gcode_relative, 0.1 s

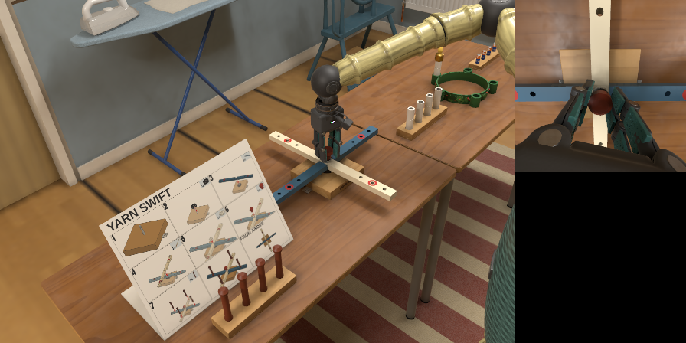R 689 -356 96, 0 0 -100, 58 82 0, 32. Base. Camera 238 751 959, 42 -67 -61, -88 -48 -9

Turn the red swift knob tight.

G91 G1 X-0.7 Y-0.4 Z0.0 A0.1 B0.0 C-0.9 S22.4
